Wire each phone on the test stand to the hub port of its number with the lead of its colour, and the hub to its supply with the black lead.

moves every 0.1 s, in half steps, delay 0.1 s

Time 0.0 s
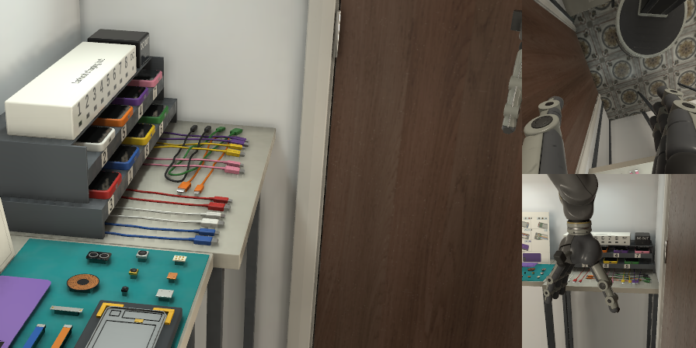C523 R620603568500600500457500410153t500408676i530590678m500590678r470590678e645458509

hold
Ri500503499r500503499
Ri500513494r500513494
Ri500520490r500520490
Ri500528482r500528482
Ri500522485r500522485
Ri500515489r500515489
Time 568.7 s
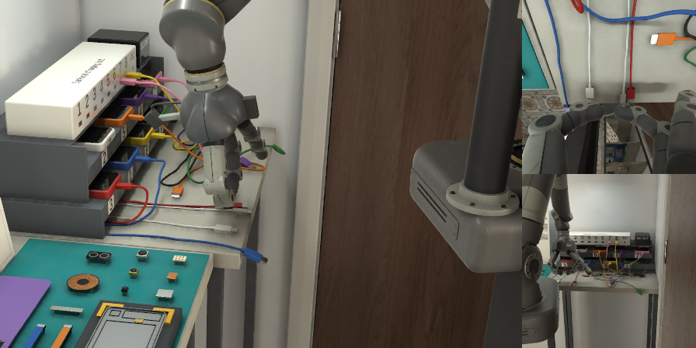C523 R497631534521598502514495599015t500480658i530618663m500518660r470624657e559502539

R510504508
R518510514500498500500i500503497
R526514519500496500500
R528514522500496500500
R527516521500496500500
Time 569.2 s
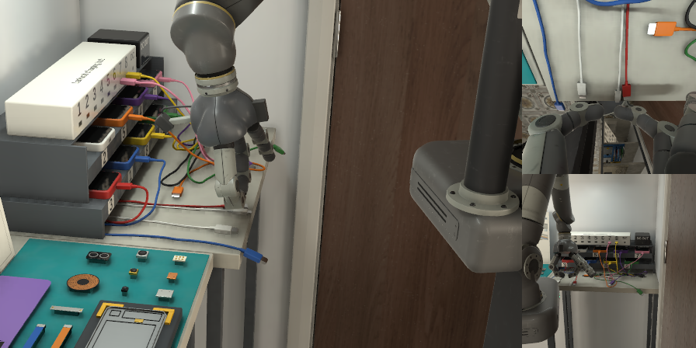C523 R502634538521598502512495599015t500480658i530624657m500518660r470624657e561501541

R526516519500496500500
R518520514500496500500
R511522507
R504520502
R498514501
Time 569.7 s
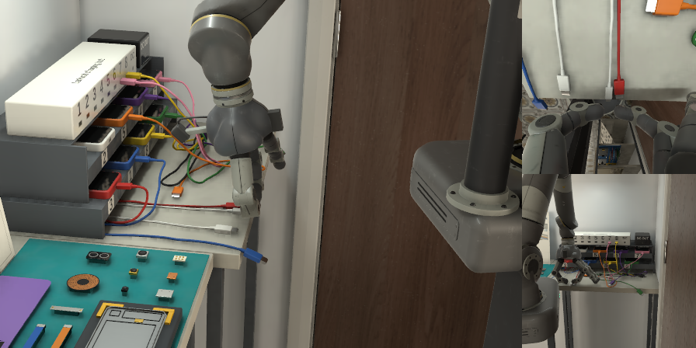C523 R507640541521598503509495599015t500480658i530625657m500518660r470624657e561501542

R487508501
R476504503
R473502503
R473500503
R476500503
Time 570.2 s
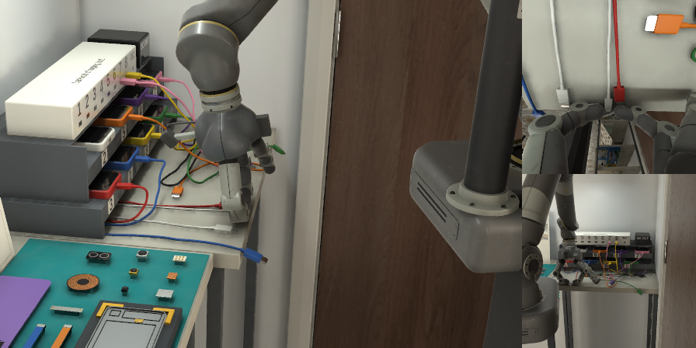C523 R501641541521598503509495599015t500480658i530625657m500518660r470624657e557504543

R481502503
R487502501
R491500501
hold
hold
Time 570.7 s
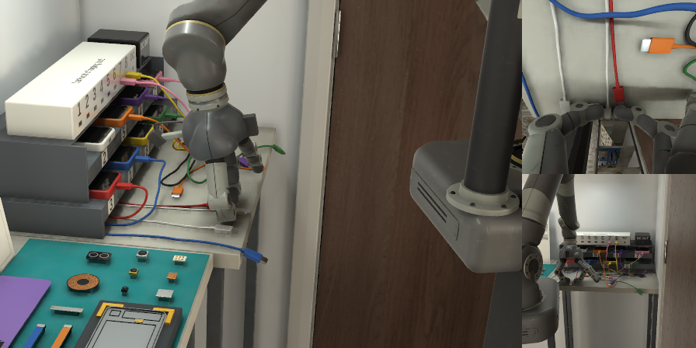C523 R497641542521598503509495599015t500480658i530625657m500518660r470624657e554506543

hold
hold
hold
R500500500500496500500t500505500m500495500
R500500500500492500500
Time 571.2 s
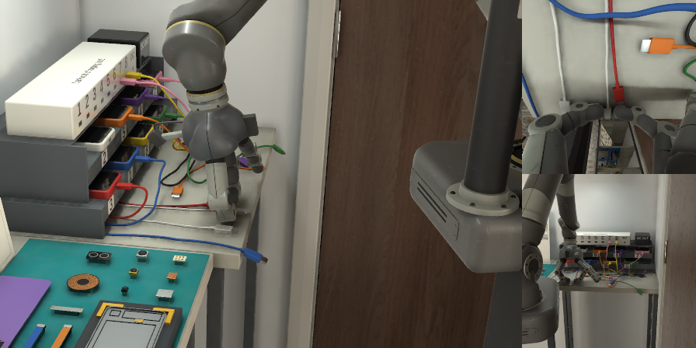C523 R497641542521598503508495600013t500481658i530625657m500517660r470624657e555506543

R499502498t500505500m500495500
R500504500t500504500m500495500
Rt500501498m500496498r500500501
Rt500501498i500497503m500495497r500498502
Ri500495505r500496504
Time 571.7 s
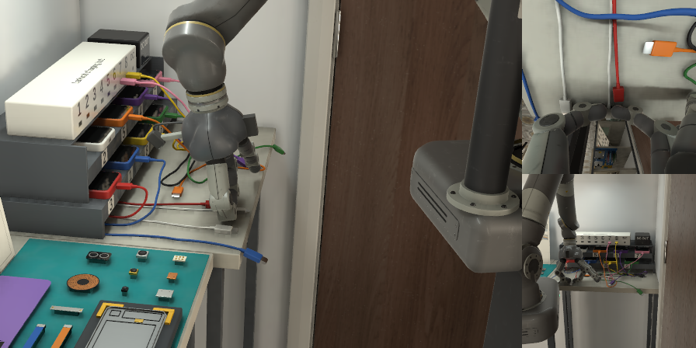C523 R497641542521598504506495600006t500484658i530624657m500513660r470624657e554506543

Ri500494505m500496498r500494505
Ri500498502r500494505
Ri500499501
R499494498i500498501
R500488500i500499500
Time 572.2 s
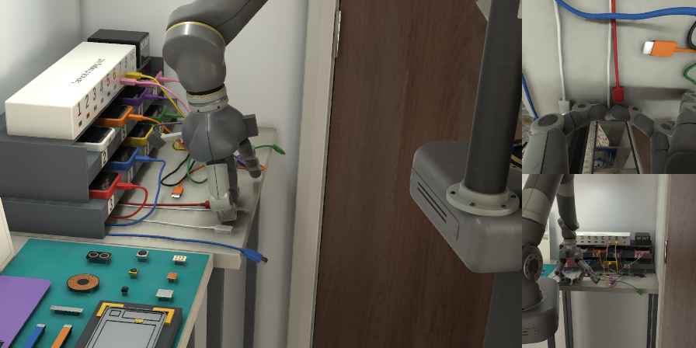C523 R497641542521598504506495600005t500484657i530619662m500512659r470618663e555506543

R502484499t500503499r500499501
R503482501502498499500i500496503m500495498r500497502
R502478499507492496500t500504499i500494505r500495504
R499476498512488493500t500504498i500493505m500493497r500494504
R499486498511490495500t500505498i500492505r500493505
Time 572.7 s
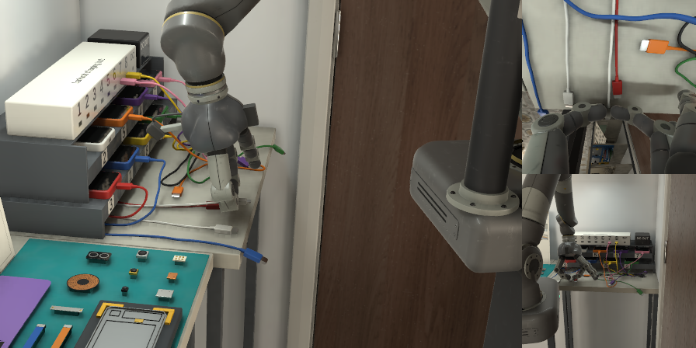C523 R497636542523597509500490600005t500484658i530614666m500512660r470613666e556504540

R499496498t500506497i500492505m500492496
Ri500492505m500491496r500493504
Rt500507497i500492504m500490495
Rt500507496i500492505m500489494r500494503
Ri500492504r500493504
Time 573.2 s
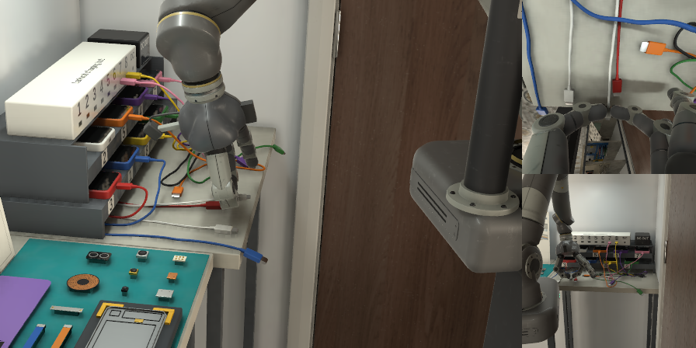C523 R497635541524596512498488599005t500484658i530602673m500512660r470604672e556504539

R501496502502498499500i500494503r500493504
R503484501506486499500
R502470499511470498500
R500462496513456501500
R496462498514444508500t500508495i500499501m500488493r500498500
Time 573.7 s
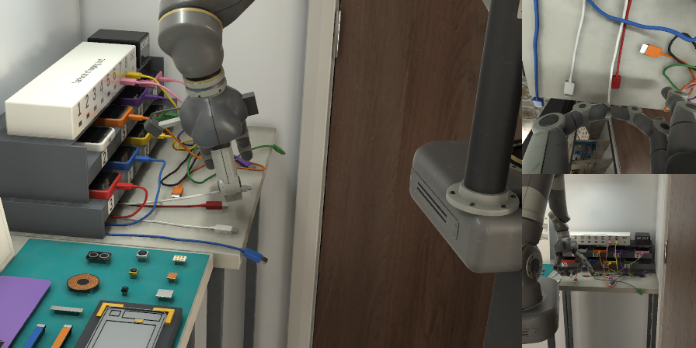C523 R497630542520595523478482596005t500484658i530596675m500512660r470597676e559501535

R491464501510432512500
R488466503505422516500t500509494m500486492r500498500
R484468505503416517500t500511493m500483490
R484468505501414516500t500512493m500482489
R484472505500420512500m500481488r500501500
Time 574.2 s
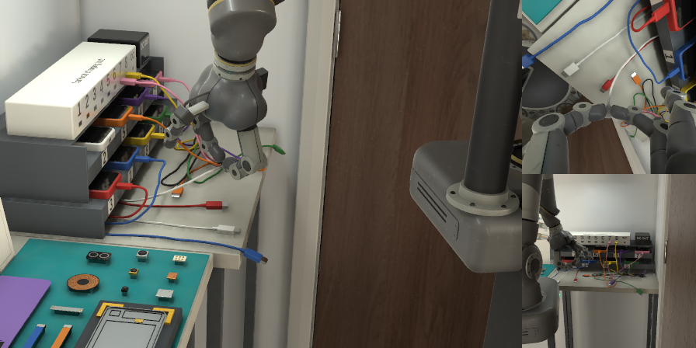C523 R493620542485594530422470555005t500485658i530595676m500512660r470594676e578491532

R484476505500426507500t500513492i500501499m500480488r500502500
R482480504499430503500t500514491i500502499m500479487r500502499
R482482504500436500500
R482486504502440499500m500478486
R478488502506438499500t500515490i500499500
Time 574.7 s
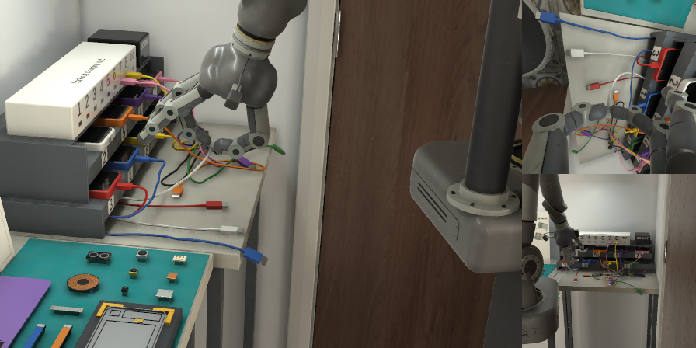C523 R487615543467593515405468495004t500485659i530597675m500512660r470596675e587488534

R475488502512430497500m500477485r500499501
R471490502516424495500
R463494502519418493500e479516553
R454498503524416492500
R446504503526420493500i500499501r500499500
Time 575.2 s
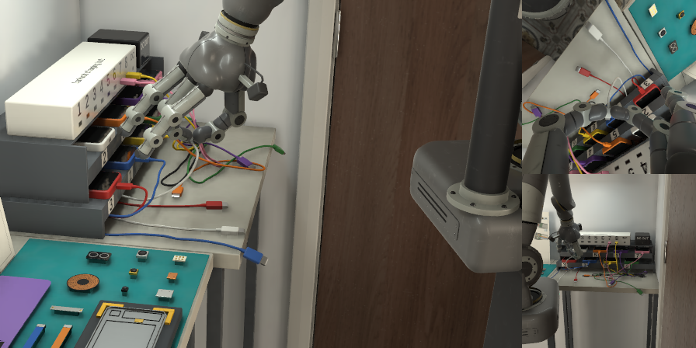C523 R478613543466594505434480428004t500484659i530596676m500512660r470596676e583492545

R442508501524426492500
R444510502521438492500
R454508505519448493500
R464506503515458490500
R473504503509472492500
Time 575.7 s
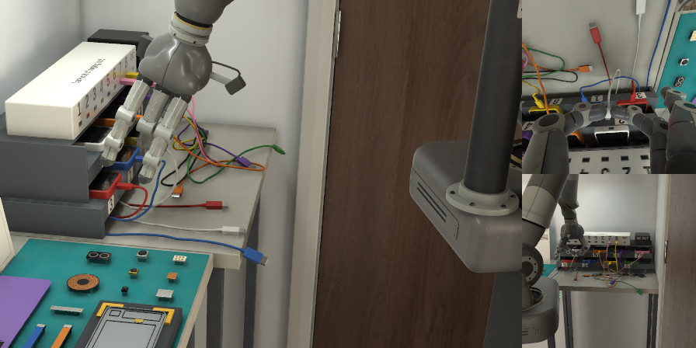C523 R465615544471596505484500401004t500484659i530595676m500512660r470595676e569501556

R485504502505486497500
hold
Rt500514491i500499500m500480488r500499501
Rt500510494i500497501m500486492r500497502
Rt500508495m500489494
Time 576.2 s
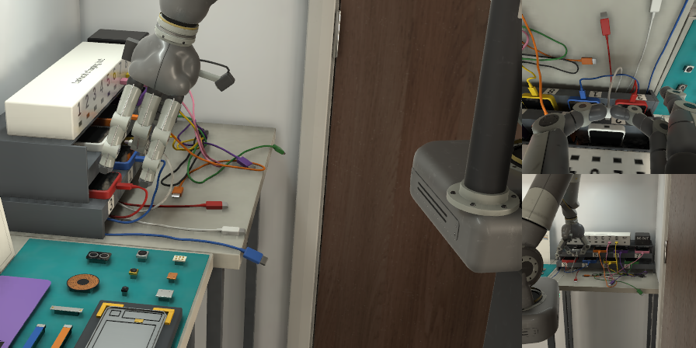C523 R463616544472596505490502401004t500485659i530593677m500512660r470594677e567502557

Ri500513493r500513493
Rr500514493
Ri500514493r500514492
Ri500513492r500513491
Ri500513491r500513491
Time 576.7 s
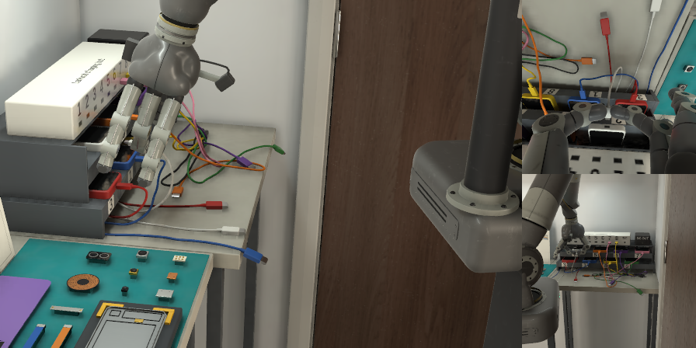C523 R463616544472596505490502401004t500484659i530608669m500512660r470608669e567502557

Ri500513491r500513491
Ri500511491r500509493
Ri500508493r500508493
hold
hold
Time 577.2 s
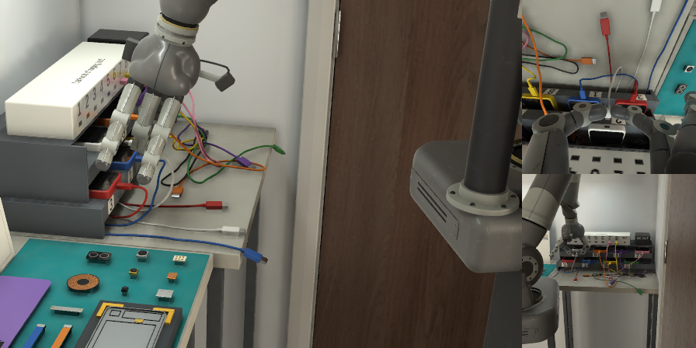C523 R463616544472596505490502401004t500484659i530624657m500512660r470624657e567502557

hold
hold
Re497498492
Re497492476
Re498488466
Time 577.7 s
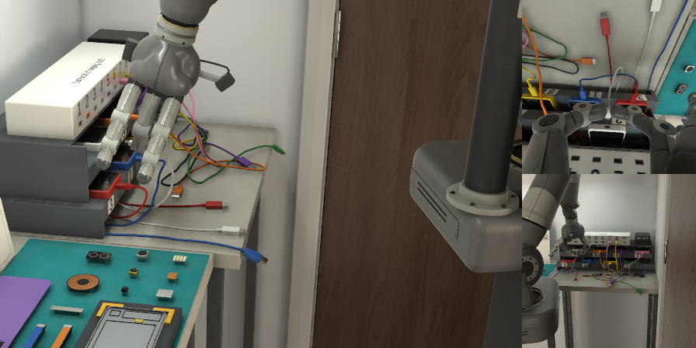C523 R463616544472596505490502401004t500484659i530625656m500512660r470625656e567501555

Re497488464
Re496490467
Re496492467
Re496492467
Re496494467
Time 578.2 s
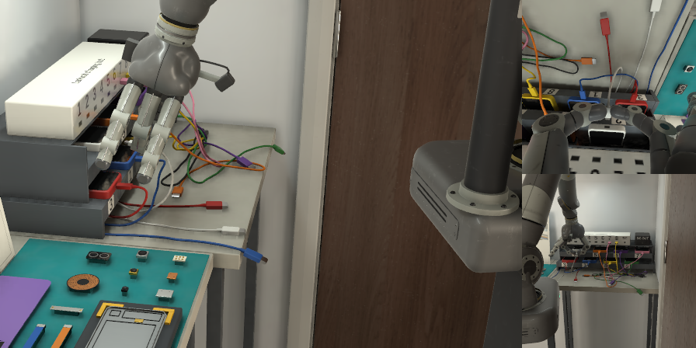C523 R463616544472596505490502401004t500484659i530625656m500512660r470625656e566499546

Re495494470
hold
hold
hold
hold
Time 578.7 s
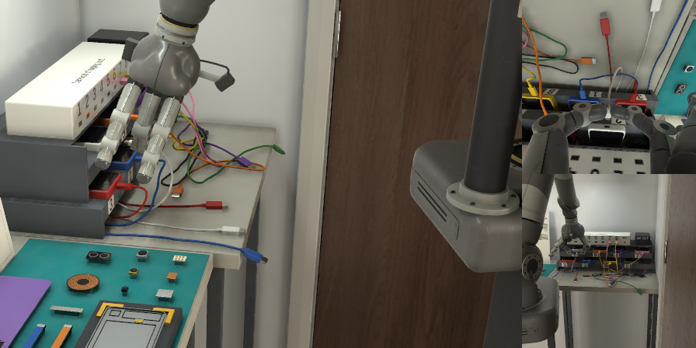C523 R463616544472596505490502401004t500484659i530625656m500512660r470625656e566498542

hold
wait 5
R488498503500494500500
R475496506500490500500
R475498506
R483500503
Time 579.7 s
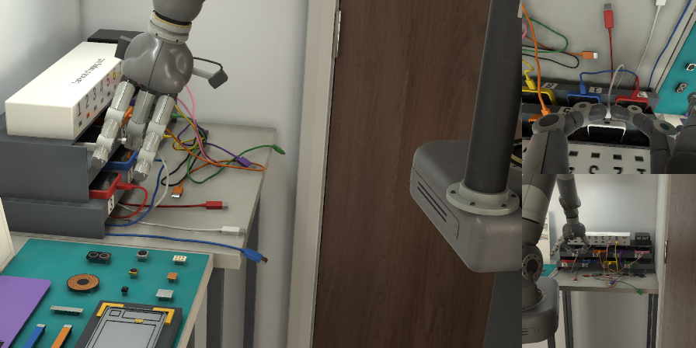C523 R459616545472596504494502400004t500484659i530625656m500512660r470625656e564500544

R488498500
R493500500501500502500
R498500501500500512500
R500500500502502525500
R503498501502504534500
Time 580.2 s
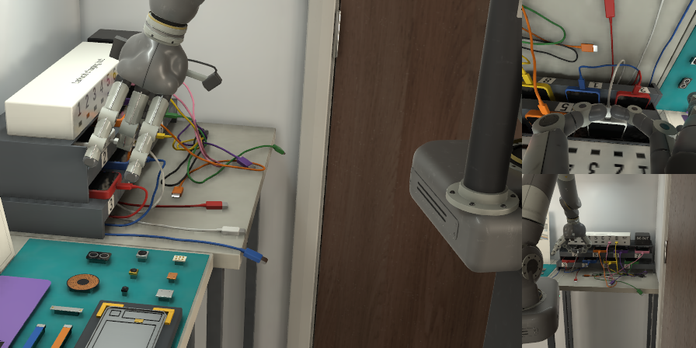C523 R457616545464593505493502400004t500485659i530625656m500512660r470625656e565498543

R502498499503502538500
R502498499503502531500
R502498499503502519500
R501498497502500515500
R502498499501500513500
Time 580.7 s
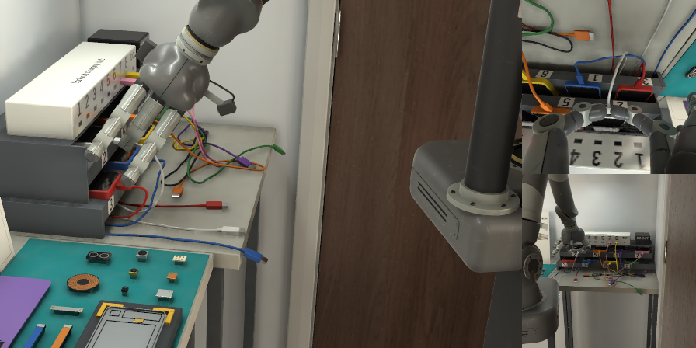C523 R457615545442581507491502400004t500485659i530625656m500512660r470625656e571494536

R502498499500500512500
R500500500501500509500
R500500500501502506500
R500500500501502506500
R500502500502500511500
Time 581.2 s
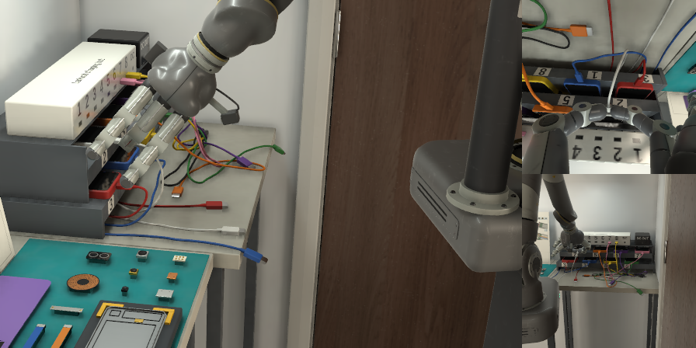C523 R457615544435576508490502401004t500485658i530625656m500512661r470625656e572493529

R500500500501500513500
R499498498501502513500
R500498500503502512500
R500500500503500508500
hold
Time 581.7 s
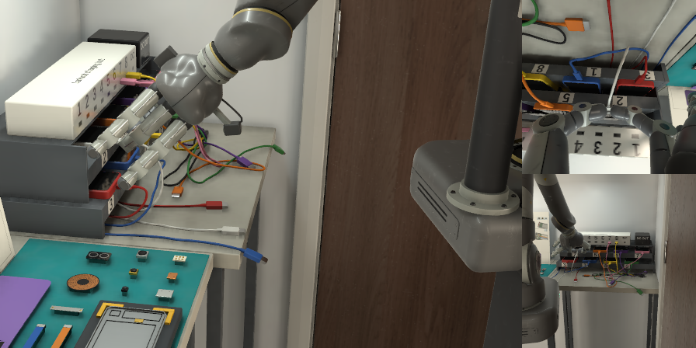C523 R457615544428568509489502401004t500485658i530625656m500512661r470625656e570493521

hold
R497500502t500502499i500500501m500497499r500499501
R494500501t500505497i500498502m500492496r500498502
R489498502t500509495i500494505m500487492r500495504
R487500501t500513492i500493506m500481488r500493506
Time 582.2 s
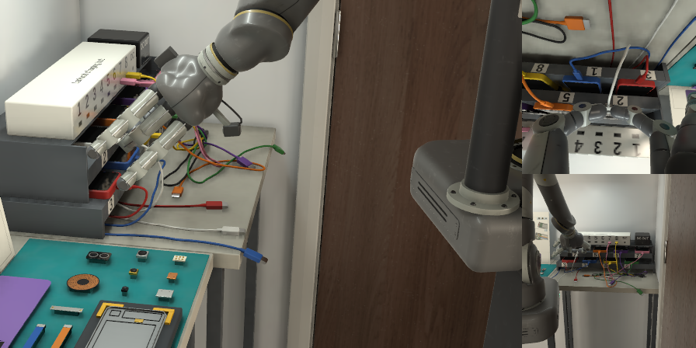C523 R456615545428568509489502401005t500485658i530623658m500512661r470623658e570494521

R487500501t500514491i500492506m500478486r500492506
R485500502t500516490i500492506m500476484r500492506
Ri500492506r500492506
Ri500492505r500492505
Ri500492505m500477485r500492505
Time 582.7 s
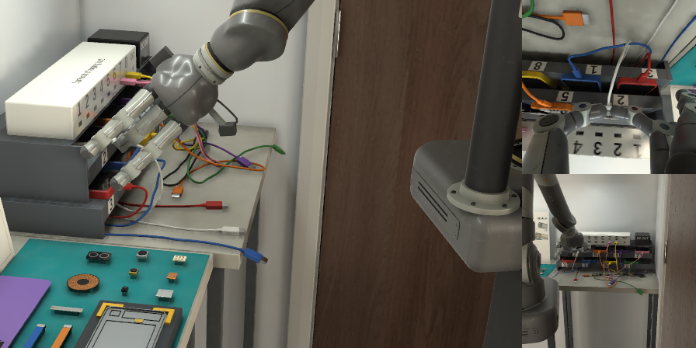C523 R455615545428568509490502401004t500484659i530611667m500512660r470615664e569494522

Ri500492505r500492505
Ri500492505r500492505
Ri500492505
R494500501t500512492i500495503m500482489r500494504
R497500499t500504498i500501499m500493497r500498501
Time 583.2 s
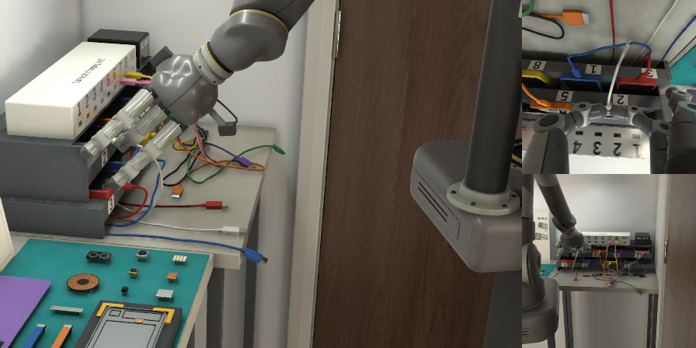C523 R455615544427568509490502401004t500484659i530600674m500512660r470614665e569494522

R502500499t500499500i500505497m500501500r500501500
Rt500498500m500502500r500501500
R503502501t500496500m500504500r500499500
R504500500t500495500m500505500r500499500
R504498500i500510494m500504500r500504497
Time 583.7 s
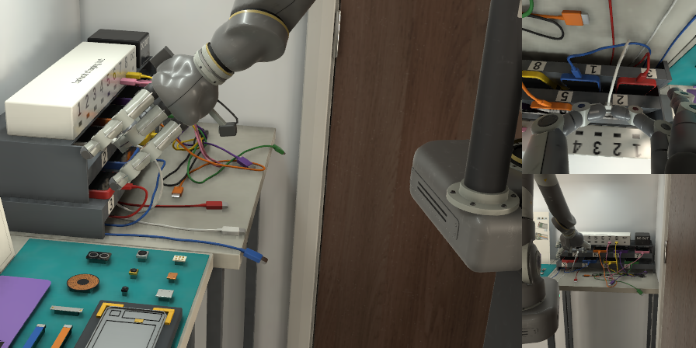C523 R455615544428568509489502401010t500481659i530604671m500515660r470614664e569494521

R507498500496496498500t500498499i500514491r500508495
R512498500492492495500t500500499i500515490r500508494
R514500503491490496500i500511491r500505496
R514504500491488494500i500507494e514500553
R512506500492490495500e511502540
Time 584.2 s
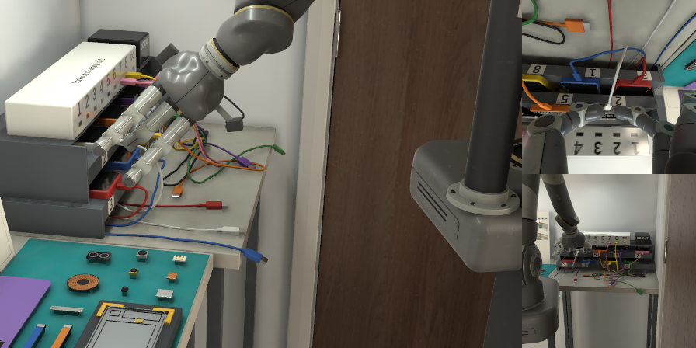C523 R458615544430571500496497400014t500480658i530622659m500517660r470623658e573493531

R506506499i500503498r500501499e503502524
hold
hold
hold
R501500502i500502498
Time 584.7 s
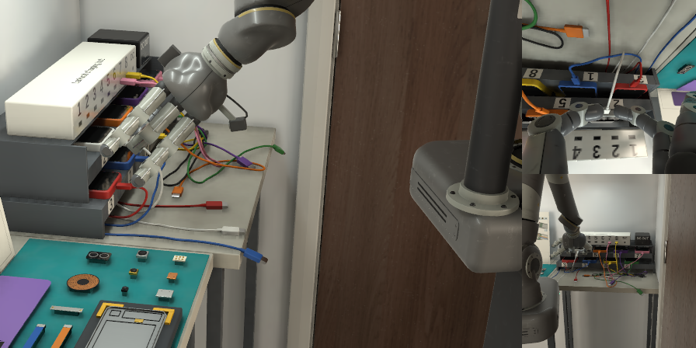C523 R459616544430572498498495400014t500480658i530623659m500517660r470624657e573493534

Ri500502498
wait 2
R501500502t500505500i500502498m500494499
hold
R501500502t500505500m500495500
Rt500504500m500495500
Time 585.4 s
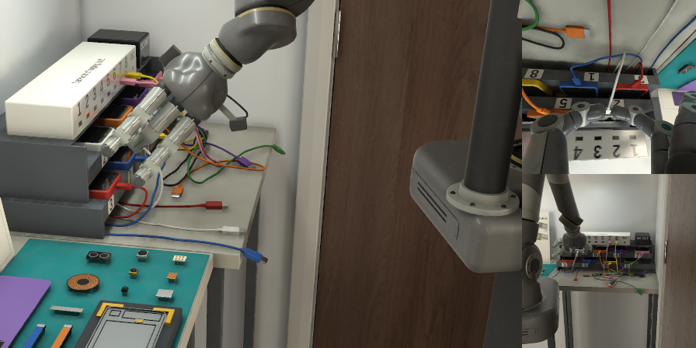C523 R459616544430572498498495400005t500484658i530622660m500512660r470624657e573493535

Rt500504500m500495500
Rt500504500m500495500
R496500500t500504500
R491500501t500504500m500495500
R489500502t500505500m500494500
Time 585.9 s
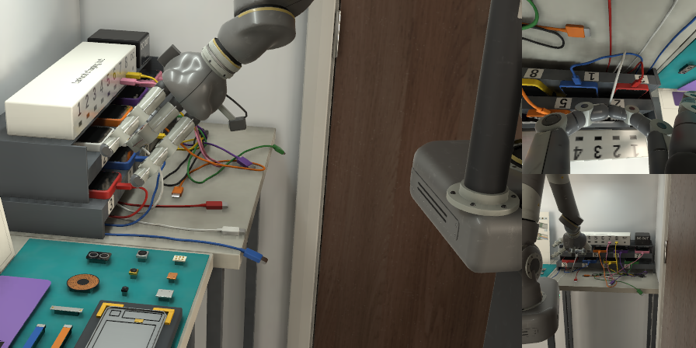C523 R458616545430572497498495400000t500488659i530622660m500508661r470624657e572494535

R488498500t500505499
R488498500t500506499
R489498502t500507498
Rt500505496i500502498m500490494r500498502
Rt500502498i500501499m500499497
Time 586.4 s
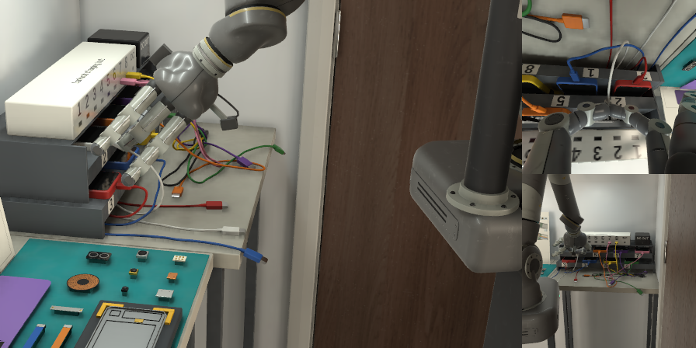C523 R455616545430572498498495400000t500490660i530622660m500508663r470624657e571494536

Rt500501498i500502498r500499501
Rt500501498i500503497r500501500
R500500500t500502498i500503497m500497497r500500501
Rt500502498i500501499m500496497r500496503
Ri500499500m500496497
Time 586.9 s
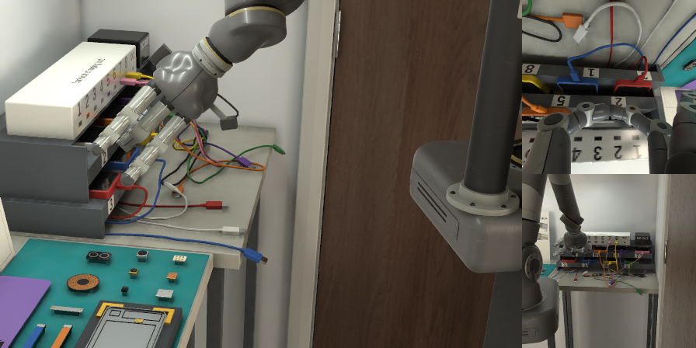C523 R455616545430572497498495400000t500489659i530620661m500509661r470622659e571494536

Rt500502498i500499501r500493505
Ri500499500r500493505
Ri500501499
Rm500497498r500495504
Rt500501499i500495503
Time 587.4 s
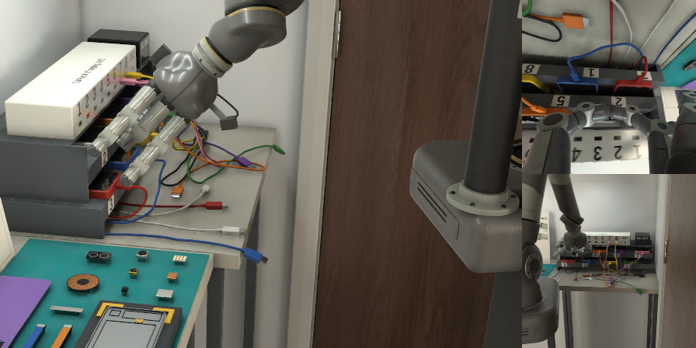C523 R455616545430572497498495400000t500489658i530617663m500509660r470613666e571494536

Ri500495503r500497502
Ri500495503
Ri500497502
R502502499499500498500i500499501
R508510495499500494500t500498499i500503499m500501499r500504498
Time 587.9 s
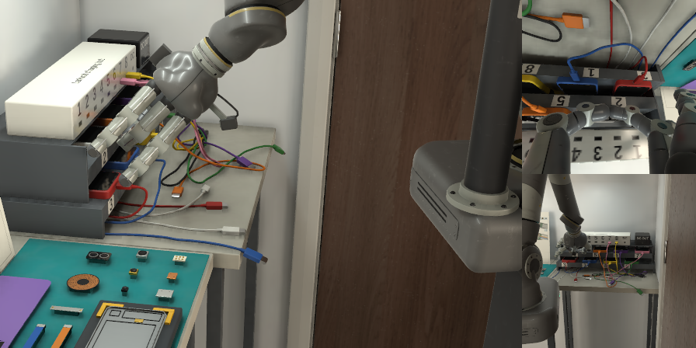C523 R456616545431572497498495400000t500489658i530611667m500509660r470610668e571494537

R512514493498500489500t500492500i500509493m500507500r500510493
R511506495498500489500t500489500i500512490m500511500r500512491
R506490501i500506495r500510492
R501476506501502497500t500495500i500510491
R502484503502502496500i500508493m500501500
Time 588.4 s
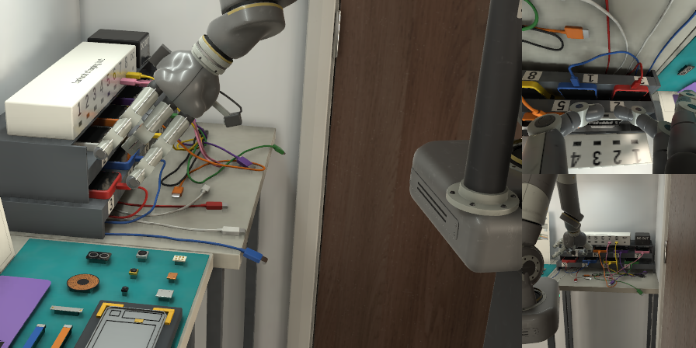C523 R458615544436576498497494400017t500479658i530620661m500519660r470624658e575496550

R504496502501502494500i500505496e511512547
R505498497500500493500e510516550
R507492500497500492500t500501500e512514545
R512488497496504490500e516512540
R533484496492518479500m500499500
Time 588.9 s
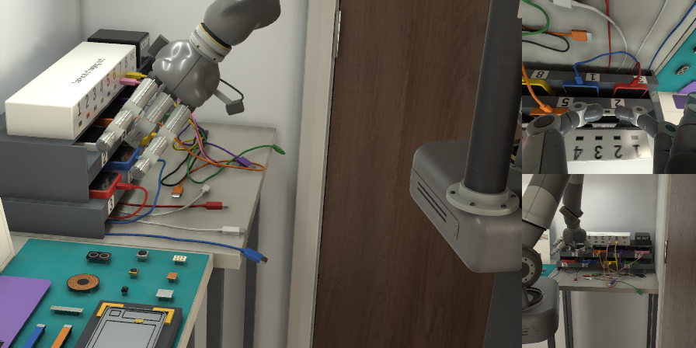C523 R460613544441581499494494400017t500479657i530625657m500519660r470625657e579499561

R557482493486536466500
R574486489476558465500
R580494488470576471500
R580502492469588477500
R578506496468594480500
